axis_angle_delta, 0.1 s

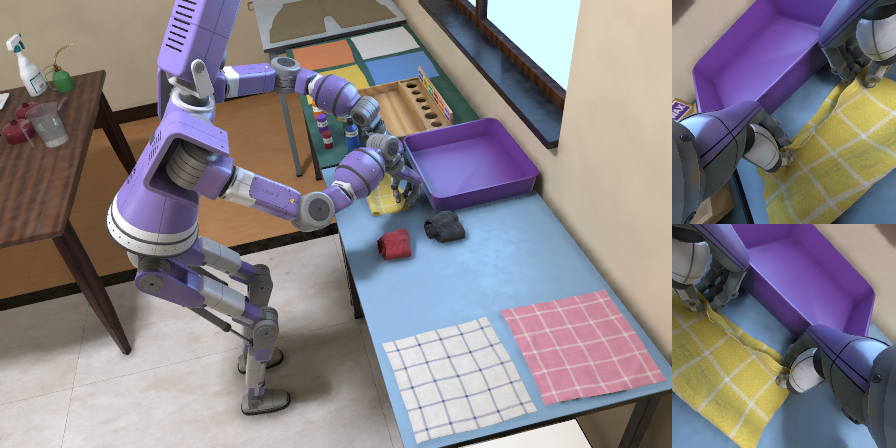R 590 -31 784, -27 -5 -96, 95 16 -27, 0, tips 15 41 123, 21 56 125, 4 56 125, -13 55 122. L 590 128 785, -27 5 -96, -95 16 27, 4, tips 15 -38 124, 21 -57 125, 4 -58 125, -13 -56 121. Base. Camera 278 -1318 1876, 6 75 -66, 97 -20 -13

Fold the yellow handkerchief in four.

right position: 0.4 0.1 0.0; rotation: 0.18 -0.98 0.00 4.7; gripper: 1.4; thumb: 0.0 -1.2 0.1; index: 0.0 0.7 0.0; middle: 0.0 0.7 0.0; ring: 0.0 0.8 0.0
left position: 0.3 0.0 0.0; rotation: -0.27 -0.96 0.00 4.5; gripper: 1.4; thumb: 0.0 0.7 0.1; index: 0.0 -0.5 0.1; middle: 0.0 -0.5 0.1; ring: 0.0 -0.7 0.0
base: 0.0 0.0 0.0
